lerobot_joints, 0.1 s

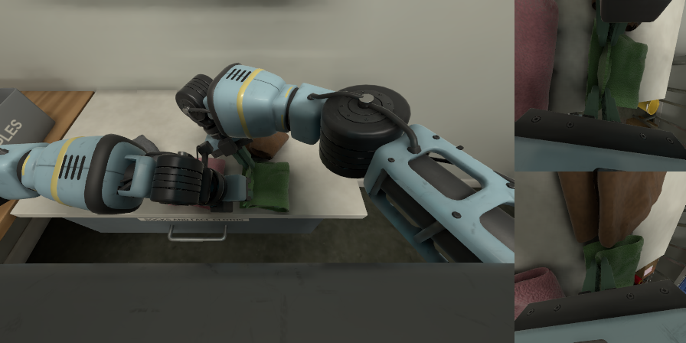R joints 114 -15 -103 48 -88 109 -120, 497 23 810, -22 -47 -86, 11 -88 45, 5. L joints 103 37 -95 131 49 -62 96, 405 28 810, 28 -46 -84, -14 -89 43, 8. Torso joints 362. Base. Head 0 58. Camera 198 0 1249, 53 0 -85, 0 -100 0
{"right_j1.pos": 114.0, "right_j2.pos": -15.3, "right_j3.pos": -102.9, "right_j4.pos": 48.0, "right_j5.pos": -87.6, "right_j6.pos": 108.7, "right_j7.pos": -119.6, "right_grip.pos": 5, "left_j1.pos": 103.3, "left_j2.pos": 37.3, "left_j3.pos": -94.7, "left_j4.pos": 130.7, "left_j5.pos": 49.1, "left_j6.pos": -62.1, "left_j7.pos": 95.8, "left_grip.pos": 7, "t1.pos": 362.4, "forward.pos": 0.0, "left.pos": 0.0, "turn_left.pos": 0.0, "pan.pos": -0.1, "tilt.pos": 58.0}

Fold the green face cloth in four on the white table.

{"right_j1.pos": 113.8, "right_j2.pos": -15.3, "right_j3.pos": -103.1, "right_j4.pos": 47.8, "right_j5.pos": -87.7, "right_j6.pos": 108.5, "right_j7.pos": -119.9, "right_grip.pos": 18, "left_j1.pos": 103.2, "left_j2.pos": 37.3, "left_j3.pos": -94.8, "left_j4.pos": 130.7, "left_j5.pos": 49.0, "left_j6.pos": -62.1, "left_j7.pos": 95.8, "left_grip.pos": 14, "t1.pos": 362.3, "forward.pos": 0.0, "left.pos": 0.0, "turn_left.pos": 0.0, "pan.pos": -0.1, "tilt.pos": 57.9}
